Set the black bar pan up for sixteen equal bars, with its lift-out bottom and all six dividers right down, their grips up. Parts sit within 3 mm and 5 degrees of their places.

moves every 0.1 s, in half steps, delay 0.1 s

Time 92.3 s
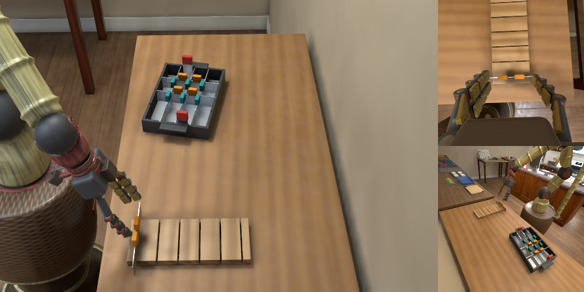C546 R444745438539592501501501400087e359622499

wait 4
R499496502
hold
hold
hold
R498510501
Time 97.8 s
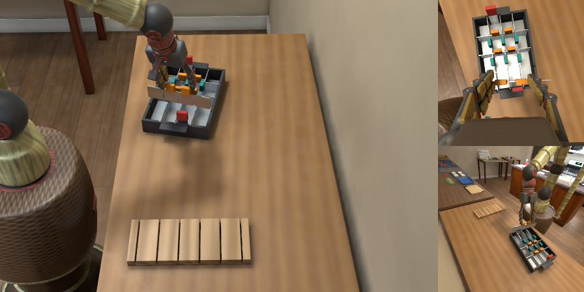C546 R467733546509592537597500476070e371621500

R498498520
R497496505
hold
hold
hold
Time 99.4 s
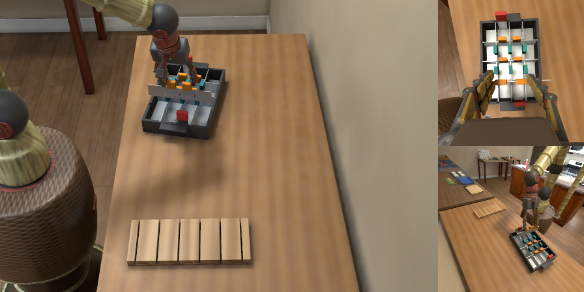C546 R467741550507592538598501481070e377623502

R497526497
R495520497
R495520497
R498520499
R498526499
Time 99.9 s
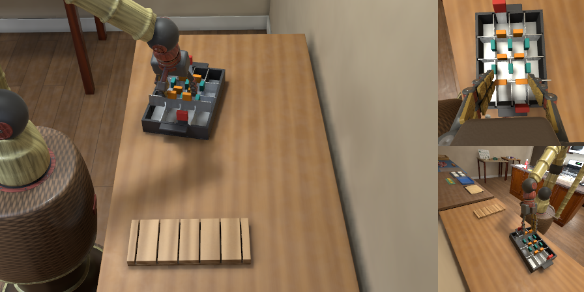C546 R467748550507592539598500481070e379624503

R498522499
hold
hold
hold
R498516499
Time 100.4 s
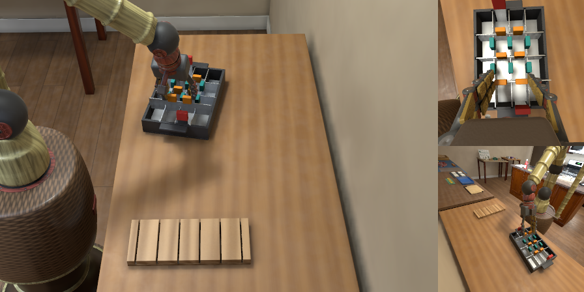C546 R467750550507592539598500481070e381624503

R498526499
R498534499
R498536499
R498534499
R496530499
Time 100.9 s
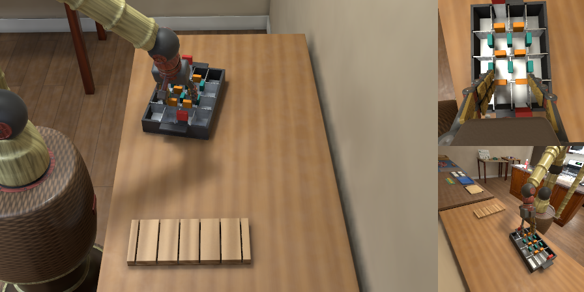C546 R467756550508592539598500481070e384626504

R496520499
hold
hold
R498508499
R498500499500500500514
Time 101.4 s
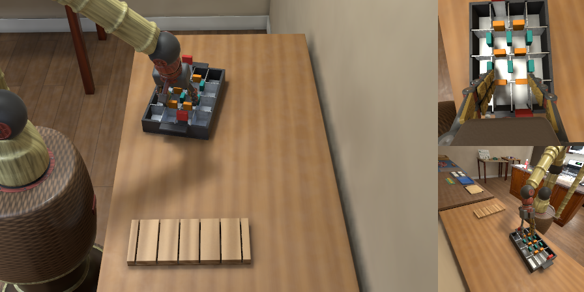C546 R467756550507591540598501481070e385627504

R498498499
hold
hold
hold
hold
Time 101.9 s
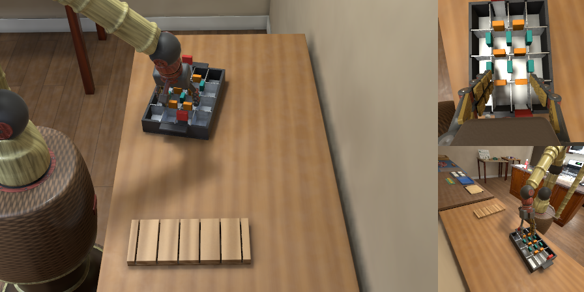C546 R467757550507592540598501481084e384626504

hold
R499496496
hold
hold
hold
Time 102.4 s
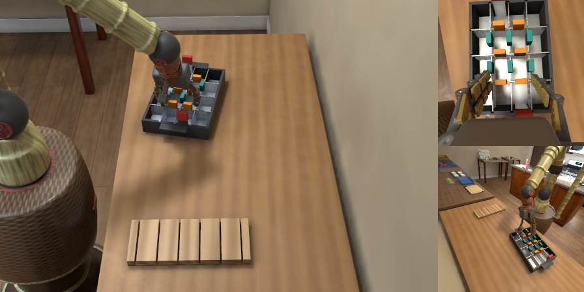C546 R467757550507592540598501481084e384626504

R498484499
R498468499
R499444496
R497424490
R497412482
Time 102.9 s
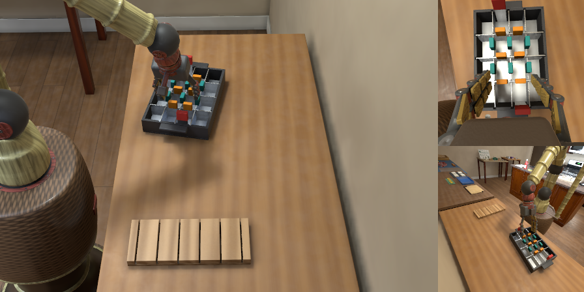C546 R467746549507591540598500481084e378623502

R495408476
R496410474
R497416476
R497438482
R496460489
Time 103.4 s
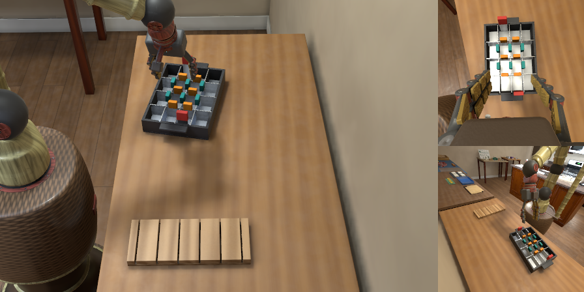C546 R466724544507591540598500481084e367620499

R498480492
hold
hold
hold
hold
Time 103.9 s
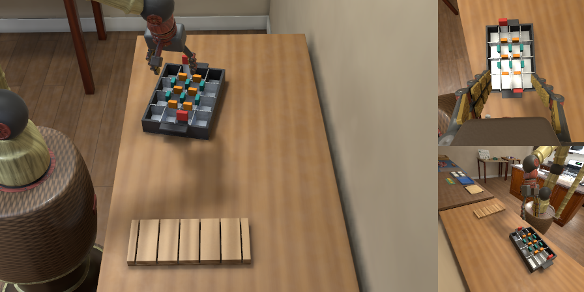C546 R466722543507591540598501481084e366619499

hold
hold
hold
hold
hold
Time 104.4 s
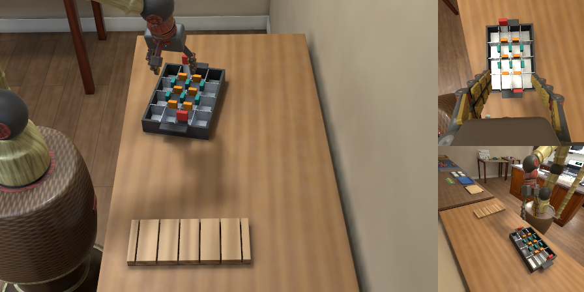C546 R466722543507592540598501481084e366619499

done
